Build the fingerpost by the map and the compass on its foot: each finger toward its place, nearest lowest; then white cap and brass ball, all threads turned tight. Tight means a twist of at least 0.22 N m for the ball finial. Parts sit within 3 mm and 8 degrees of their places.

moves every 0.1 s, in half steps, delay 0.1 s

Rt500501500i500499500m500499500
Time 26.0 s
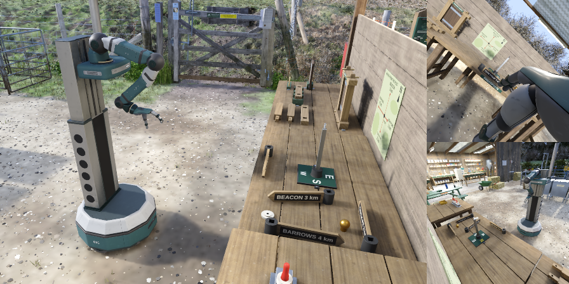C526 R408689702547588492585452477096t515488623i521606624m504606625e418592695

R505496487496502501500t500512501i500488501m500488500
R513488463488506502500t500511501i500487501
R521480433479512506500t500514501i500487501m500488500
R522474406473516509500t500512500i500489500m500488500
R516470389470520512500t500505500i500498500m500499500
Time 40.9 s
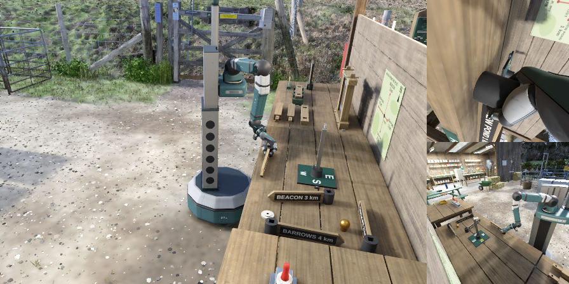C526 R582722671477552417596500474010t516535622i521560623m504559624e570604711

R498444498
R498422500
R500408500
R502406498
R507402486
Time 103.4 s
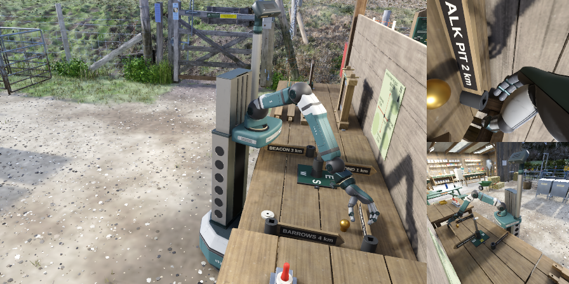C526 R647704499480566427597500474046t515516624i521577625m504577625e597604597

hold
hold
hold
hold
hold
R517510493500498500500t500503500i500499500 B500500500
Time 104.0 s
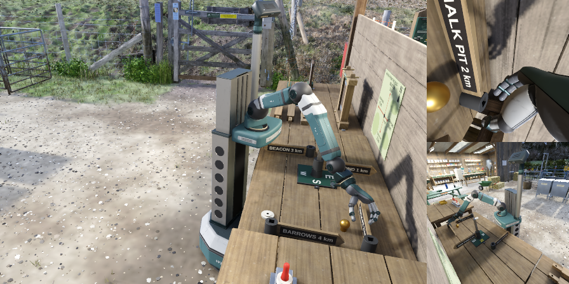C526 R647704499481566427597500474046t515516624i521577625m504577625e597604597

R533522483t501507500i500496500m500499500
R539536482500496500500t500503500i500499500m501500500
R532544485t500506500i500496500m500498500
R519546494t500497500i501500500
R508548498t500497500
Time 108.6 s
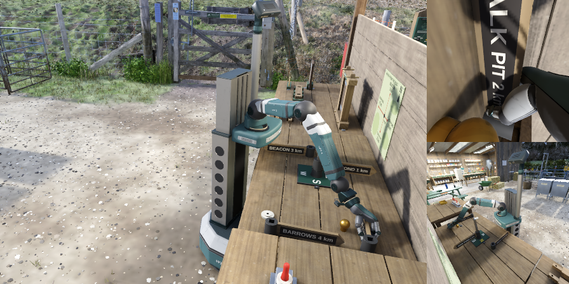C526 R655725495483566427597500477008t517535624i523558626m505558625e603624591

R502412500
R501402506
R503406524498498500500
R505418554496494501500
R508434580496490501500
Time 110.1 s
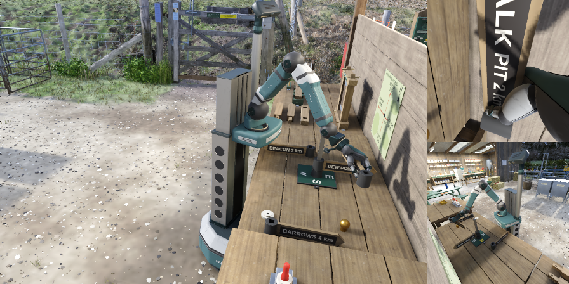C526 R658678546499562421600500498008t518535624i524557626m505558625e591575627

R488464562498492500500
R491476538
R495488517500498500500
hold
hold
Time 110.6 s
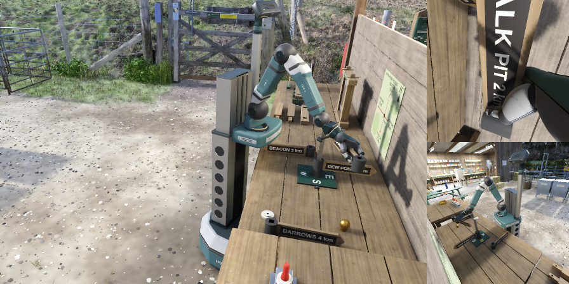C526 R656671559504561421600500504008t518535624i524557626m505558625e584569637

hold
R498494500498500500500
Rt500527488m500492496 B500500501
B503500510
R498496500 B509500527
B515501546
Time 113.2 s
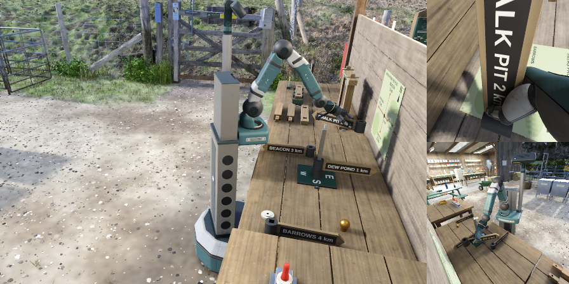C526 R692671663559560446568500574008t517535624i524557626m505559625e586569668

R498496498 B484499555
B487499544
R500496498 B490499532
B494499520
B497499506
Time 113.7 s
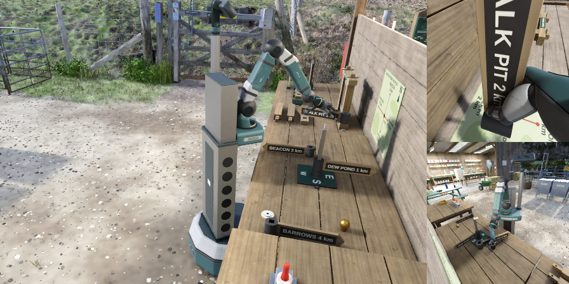C526 R682671690568560458553500585008t517535624i524557626m505559625e577569675

R499496496 B493500489
B484500470
R496494493 B473501452
B466501439
B463502435
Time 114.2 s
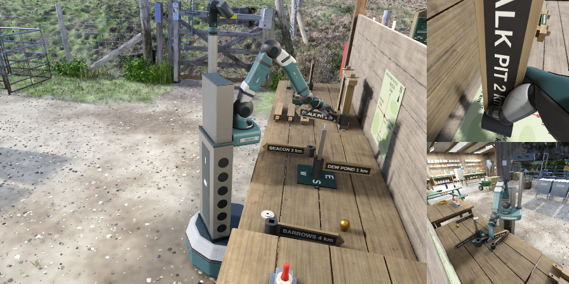C526 R677671678565560454558500582008t517535624i524557625m505559625e571569670

B466501440
B473501452
B484500470
hold
R500496502
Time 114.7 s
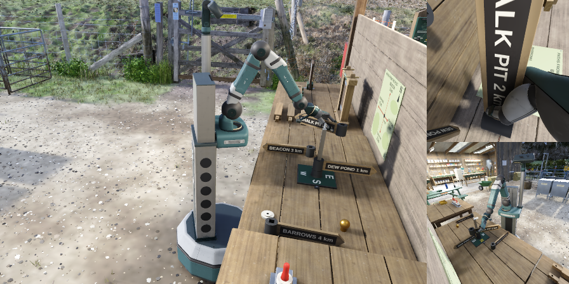C526 R662671646556560442572500569008t517535624i524557626m505559625e557569657

R500496502
Rt500526489i496481491m500491496
hold
hold
hold
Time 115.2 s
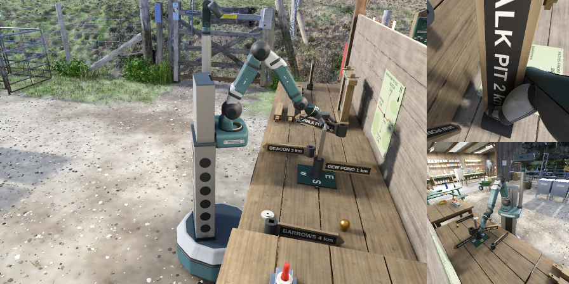C526 R663671646556560442572500570008t517535624i521557625m505558625e557569657

hold
R498504523500496500500
R500514549500490500500i500482492
R498524574500486500500
R497528584500482500500
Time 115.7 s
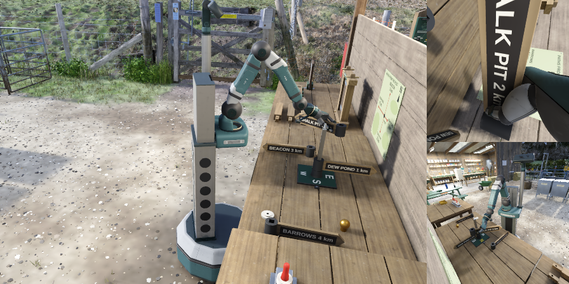C526 R663673651557560445570500572008t517534624i520557625m505558624e559570658

R494532591500480500500
R490534594500480500500
R486532595500480500500
R482530595500480500500
R478532594500480500500t498527488
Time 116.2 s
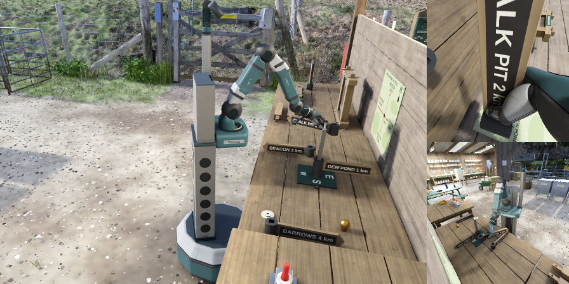C526 R662682674565561455557500582008t517534624i522557625m505558625e565573665

R476532595500480500500
R474534593500480500500
R471532591502482500500
R467532590502482500500
R463532589500480500500
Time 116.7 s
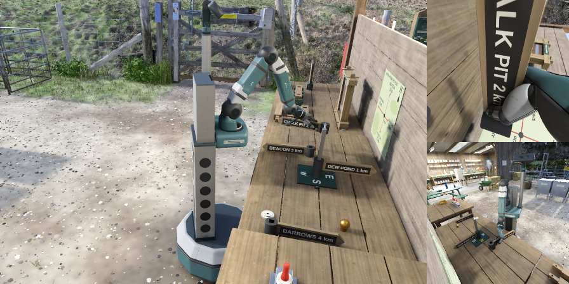C526 R657692699572562467542500591008t517535624i522557625m505558625e571578675

R462530583500482500500
R464526575500484500500
R469520559500486500500
R474514544500490500500
R484506524
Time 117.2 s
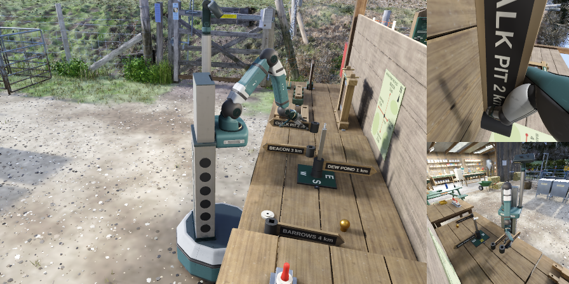C526 R649700719575562479527500596008t516535624i522557625m505559625e573583685

hold
hold
R498494498500500498500
hold
R498500498
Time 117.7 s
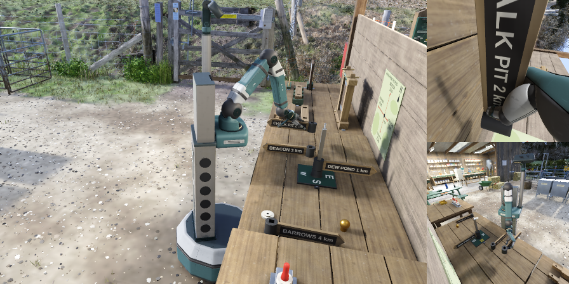C526 R647701722576563481525500597008t516535624i522557625m505559625e573584687

R499526496499500496500
R499554496499498494500
R499574496
R497576496499500496500
R497564496
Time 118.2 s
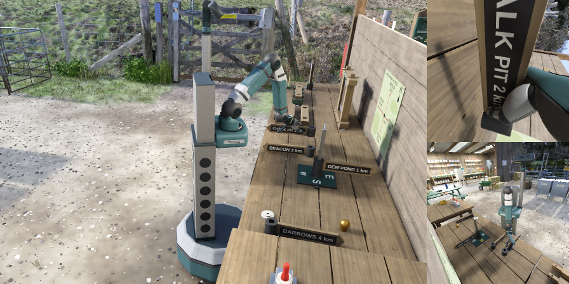C526 R647712722577561481524500597008t516535624i522557625m505559625e580592691

R498548498500500498500
R500532498
R498522498t501526489m500490495
hold
R498500498
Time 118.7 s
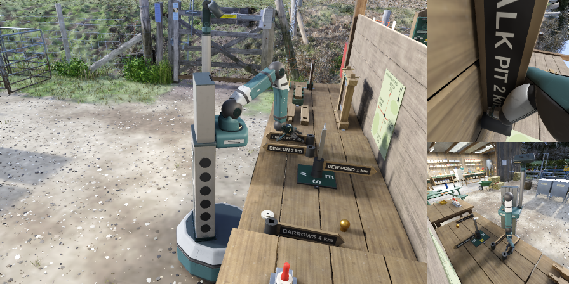C526 R647725722578560481524500597008t516535624i522557625m505559625e587603695

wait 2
R500500500t500514495i498491496m500496498
R500498500t500501500i500500501m500499500
R500496500t500498500i500502500m500502500
Rt500496500i501504500m500504500
R500496498t499491500i500513500m500511500
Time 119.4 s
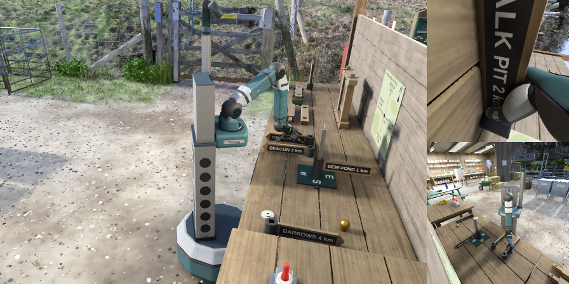C526 R647725722578560481524500597011t517532625i522558626m505559625e587603695

R500496498t499482499i500520499m500518500
Rt499486500i499515500m499514501
R500494500t500492500
R498474500
R496450501m500501500
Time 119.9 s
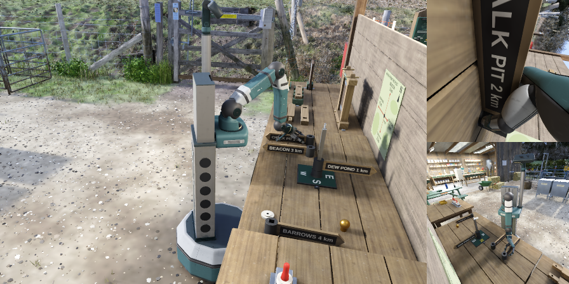C526 R647724722578560481524500597046t515516624i522577625m504576625e587602694

R484430503500498500500t500501500
R475424507502498502500
R480430520514504509500
R490444533526512517500
R507462544535518524500
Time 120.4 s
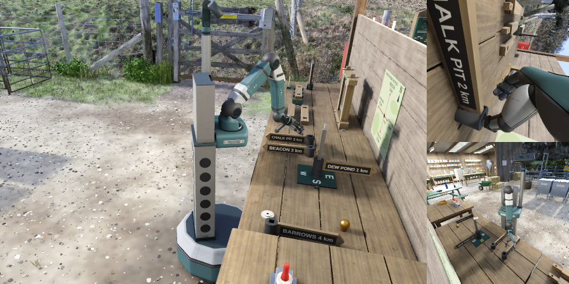C526 R643707724576563484524497597046t516516624i521577626m504577625e576588690

R520474547538522525500
R524478550540524527500
R523478553540524529500
R521476555540524529500
R523476553540524529500
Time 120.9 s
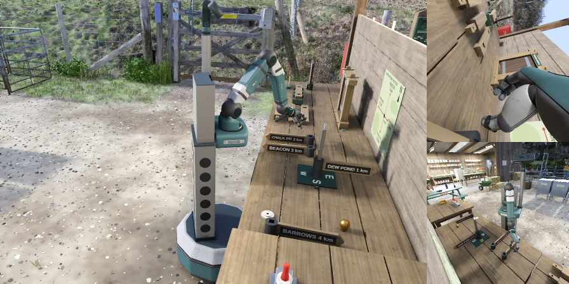C526 R646700736557582495545473585046t516517624i521577626m504577625e572585690

R523474553540524529500
R523474555540524529500
R523472555538524529500
R523472555538524529500
R523470555538524529500
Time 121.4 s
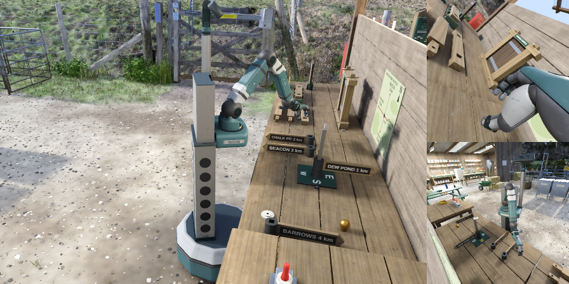C526 R652694751536592516570462560046t516517624i521577626m504577625e572586692

R523470555538526529500
R525468554538526529500
R525468552538526529500
R527466554538526529500
R527466554538526529500
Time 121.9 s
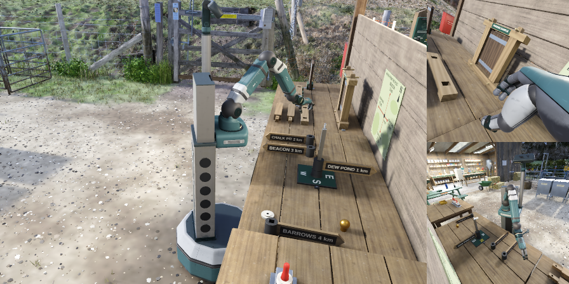C526 R658686766518589542590468529046t516517624i521577626m504577625e573588695

R527466552538526529500
R526466550536526527500
R527468545534524526500
R524472540529520525500
R518478531522516520500
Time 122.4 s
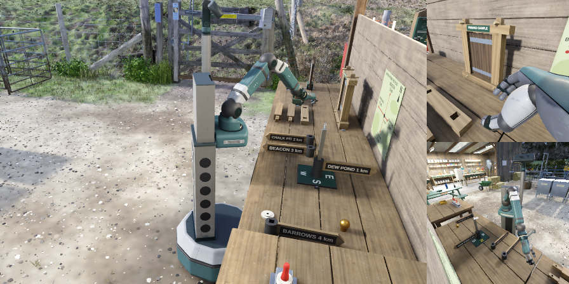C526 R665677780509574567599488499046t516517624i521577626m504577625e575592699

R513482522517512513500
R508490511509506506500
hold
hold
R500500498500500500500
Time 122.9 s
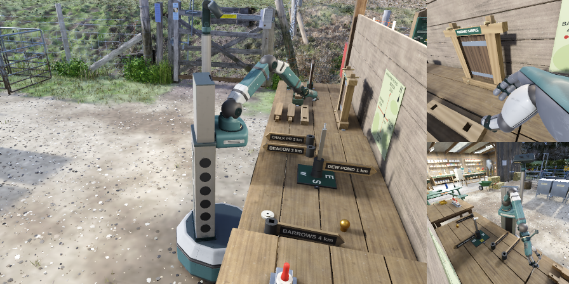C526 R668673786508566575599500489046t516517624i521577626m504577625e576594701

hold
R500500500 B500500495
B500500487
B500500476
R502500498 B500500466
B500500458
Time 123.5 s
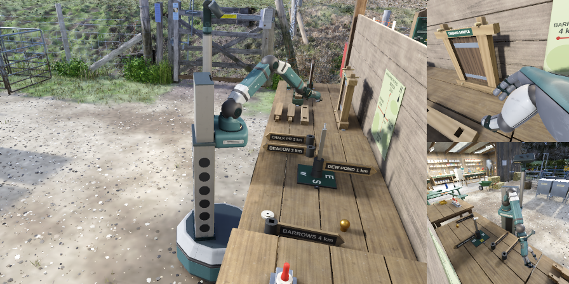C526 R673673778512566574599500485046t516517624i521577626m504577625e577594698

R502500498 B500500449
B500500442
R502500498 B500500435
B499500429
B499500424
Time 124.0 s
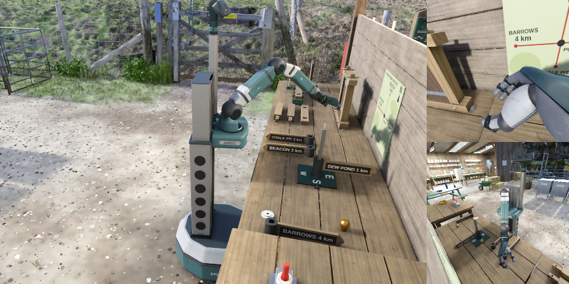C526 R695673742527566570594500465046t516517624i521577626m504577625e584594684

R500498498 B499500419
B500500417
B500500416
R500500498502500500500 B500500416
B499500417
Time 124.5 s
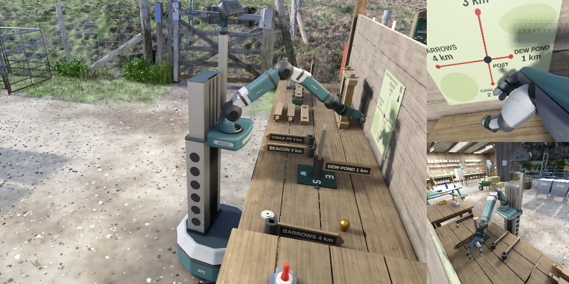C526 R712673684546566559579500439046t516517624i521577626m504577625e589594661

R500500498500500500500 B499500418
B499500421
B500500425
R500500500 B500500431
B499500439
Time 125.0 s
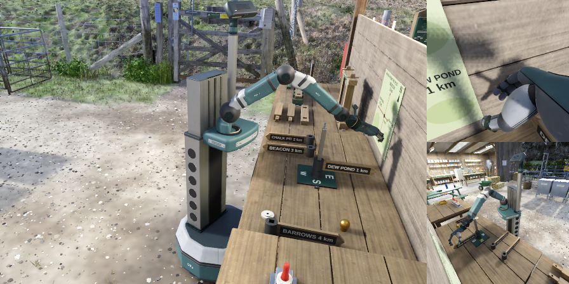C526 R711673625561566544558500419046t516517624i521577626m504577625e587594638

R498498502 B499500446
R498498502 B499500452
B500499461
B500499471
R500500502 B500499481
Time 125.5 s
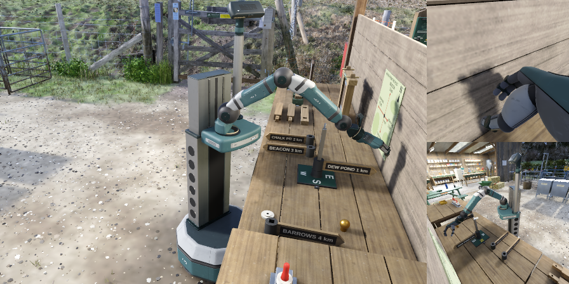C526 R703673590568566533543500410046t516517624i521577626m504577625e582594624

B499499491
R500500502 B497499495
B492500491
B485500481
R498498498 B478500469
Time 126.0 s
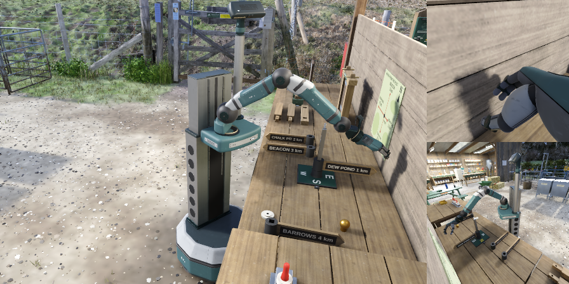C526 R699673586569566530540500408046t516517624i521577626m504577625e580594622

B471501459
R498498498 B464501449
B458502441
R498498500 B452503433
B447504426
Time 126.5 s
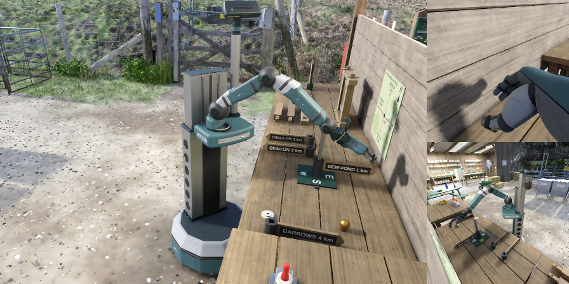C526 R676673573573566520526500403046t516517624i521577626m504577625e566594626

R498500498 B443505423
R498498500 B439505419
B436506418
B433507415
B432507413
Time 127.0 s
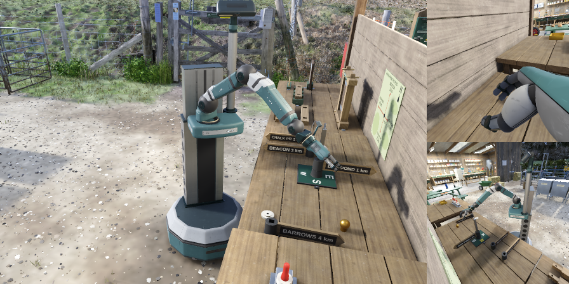C526 R630673556575566499498500400046t516517624i521577626m504577625e540594638

B432507415
B431507416
B432507418
B434506421
B436506424
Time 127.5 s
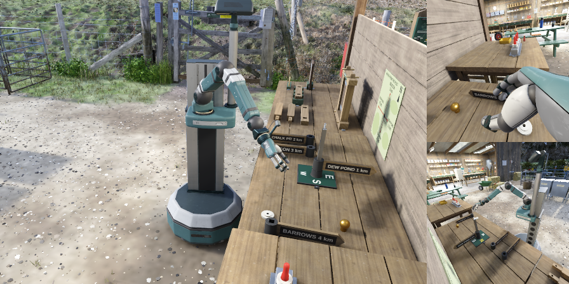C526 R574673554571566475467500406046t516517624i521577626m504577625e514594660

B439506428
B443505431
B448504439
R502502498 B453504445
B458503450
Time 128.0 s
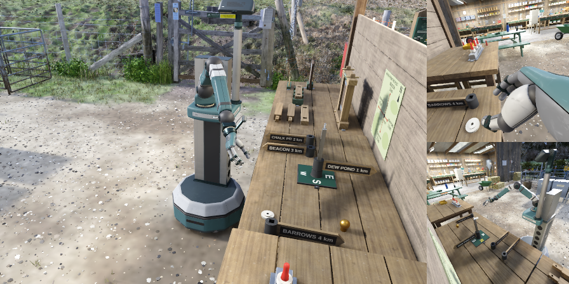C526 R531673567562566458444500417046t516517624i521577626m504577625e500594686

R500500500 B465503459
B471502468
B478502478
R502500500 B485502488
B493501495
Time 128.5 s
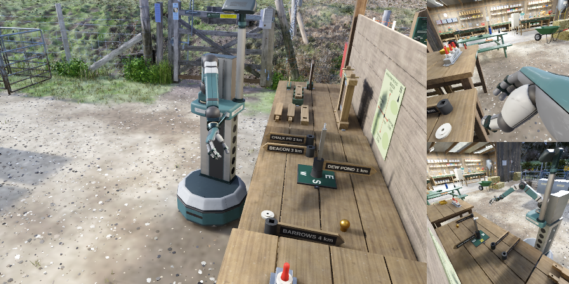C526 R510673578556566449433500426046t516517624i521577626m504577625e494594702

B496501501
R500502498 B492501504
B483501509
B474501518
B465500529
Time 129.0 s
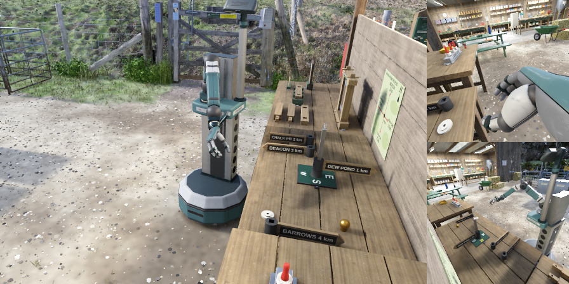C526 R513673583556566450433500426046t516517624i521577626m504577625e496594706

R502498502500500500500 B457499538
B449498543
B443498546
R500500502 B438497548
B434496550
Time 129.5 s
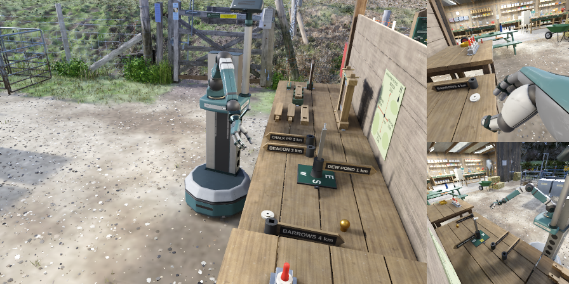C526 R546673608561566456441500419046t516517624i521577626m504577625e514594727

B430495552
B427495551
B426495549
B427495546
B428495545
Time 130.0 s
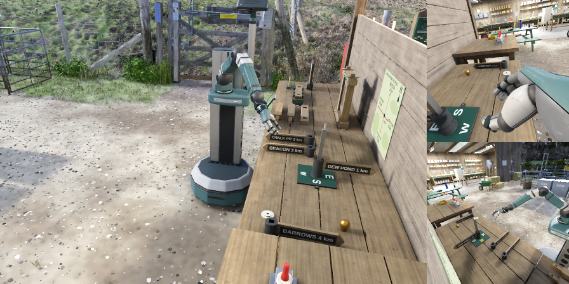C526 R591673653568566467456500410046t516517624i521577626m504577625e539594763

B430495542
B434496539
B439496535
R498500498 B445496531
B451497526
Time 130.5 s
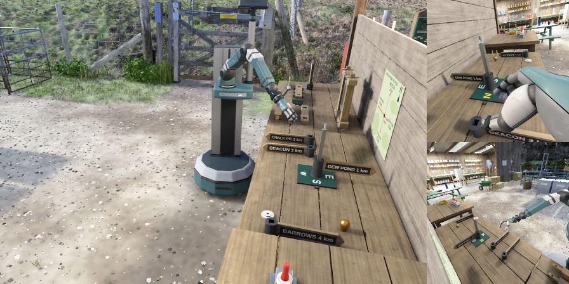C526 R625673700572566478471500404046t516517624i521577626m504577625e557594802

B458497520
B466498516
R499502496 B475498512
B484498506
hold
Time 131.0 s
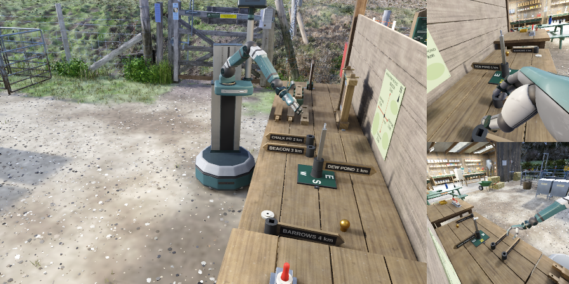C526 R638673726573566483478500403046t516517624i521577626m504577625e563594825

hold
R500500500
hold
hold
hold
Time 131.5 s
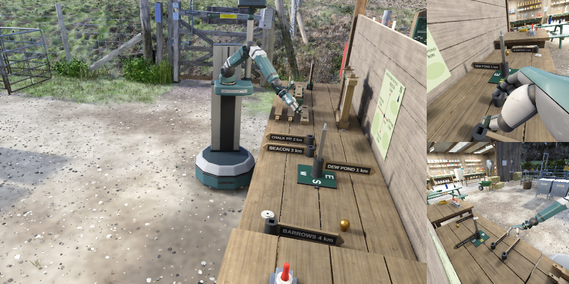C526 R637673726573566483478500403046t516517624i521577626m504577625e563594827

hold
hold
hold
hold
R505524497t500503500i500498500m500499500 B500500500
R515550491t500507499i499495499m500498499
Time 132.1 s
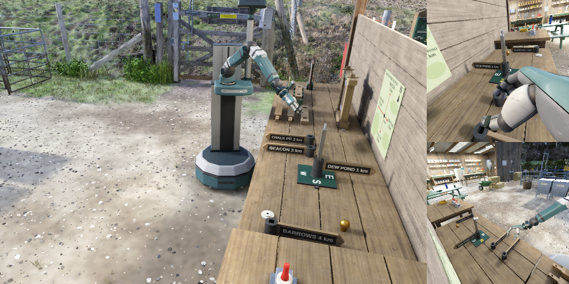C526 R638673727573566483478500402046t516517624i521577626m504577625e564594827

R524578485500498500500t500503500i500498500m500499500
R527590484t500499500m500499500
R527592484500498500500
R525584485
R520568490
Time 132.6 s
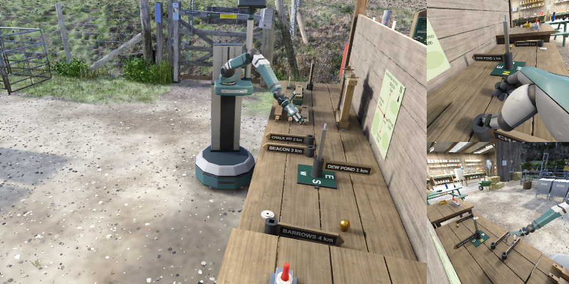C526 R644692723574566485479500402041t515519624i521575625m504576625e569609820

R513548493
R505526495498500500500
hold
hold
hold
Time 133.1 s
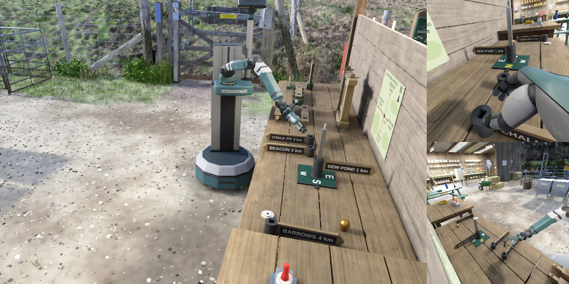C526 R647703721574566485480500402042t515518624i521575625m504575625e572618817

R500524500
R500548500
R500560502
R500554500500500498500
R500552500
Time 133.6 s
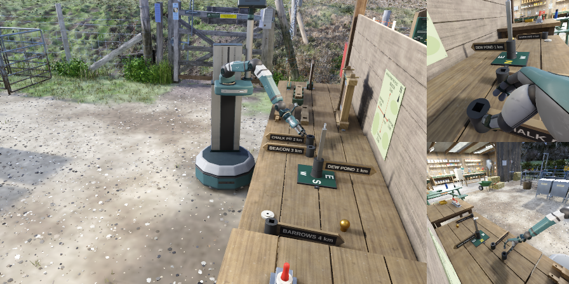C526 R647711721574566485480500402042t515518624i521575625m504575625e573624815

R500552500
R500548500
R498544500
R498526500500500500500
hold
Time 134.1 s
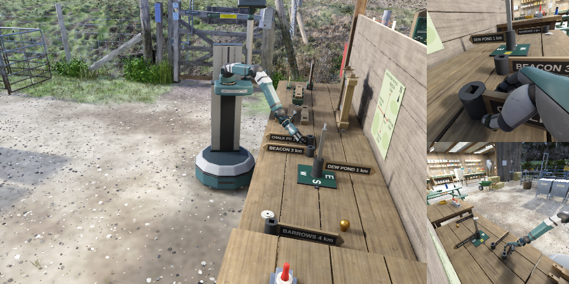C526 R647724721574565485480500402042t515518624i521575625m504575625e575634813

hold
Rt500505500i500495500m500495500
hold
Ri500495500m500495500
Rt500504500i500495500m500495500
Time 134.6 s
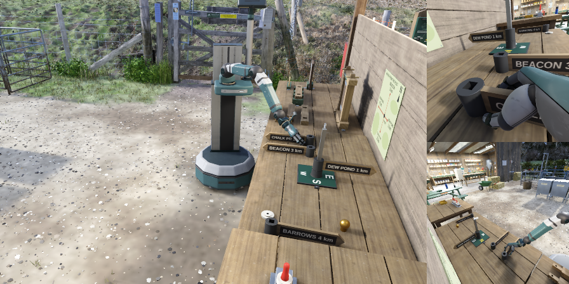C526 R647725722574566485480500402034t516522624i521571625m504571625e575635813

Rt500504500i500495500m500495500
Ri500494500m500495500
Rt499504500i500494500m500495500
Rt499504500i500494500m500495500
Rt500504500i500494500m500495500
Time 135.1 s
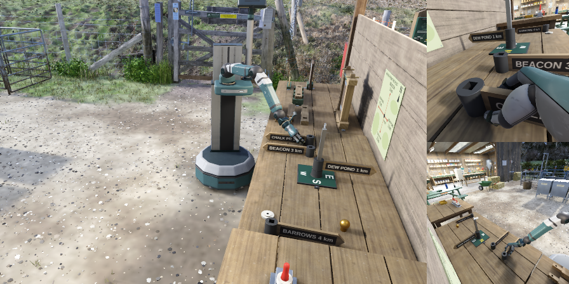C526 R647725722574566485480500402021t515527624i521563626m504564625e575635813

Rt500504500i500496500m500495500
R500500500t500504500i500499499m500495500
Rt500505500m500501500
Rt500505500
Rt500505500m500501499
